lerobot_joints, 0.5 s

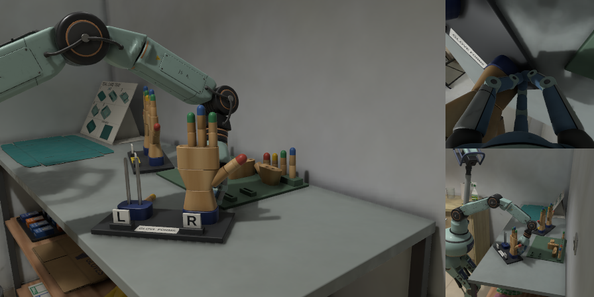R joints 8 50 63 -18 78 23, 526 -161 38, -37 -27 -89, 87 -45 -22, 0, tips 0 0 144, 6 6 148, -3 8 146. Torso joints 252. Base. Camera 23 -882 372, 59 78 -22, 79 -61 -3
{"j1.pos": 8.5, "j2.pos": 50.5, "j3.pos": 62.8, "j4.pos": -17.8, "j5.pos": 78.1, "j6.pos": 22.7, "grip.pos": 0, "thumb_x.pos": 0.0, "thumb_y.pos": -0.5, "thumb_z.pos": 143.6, "index_x.pos": 6.2, "index_y.pos": 6.0, "index_z.pos": 147.5, "middle_x.pos": -3.4, "middle_y.pos": 8.2, "middle_z.pos": 146.3, "t1.pos": 252.4, "forward.pos": 0.0, "left.pos": 0.0, "turn_left.pos": 0.0}

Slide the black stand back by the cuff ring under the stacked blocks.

{"j1.pos": 11.2, "j2.pos": 49.8, "j3.pos": 64.7, "j4.pos": -17.3, "j5.pos": 78.2, "j6.pos": 23.8, "grip.pos": 30, "thumb_x.pos": 0.0, "thumb_y.pos": 22.2, "thumb_z.pos": 126.4, "index_x.pos": -28.5, "index_y.pos": -16.5, "index_z.pos": 113.7, "middle_x.pos": 28.1, "middle_y.pos": -15.7, "middle_z.pos": 113.8, "t1.pos": 252.4, "forward.pos": -0.1, "left.pos": -0.1, "turn_left.pos": 0.0}
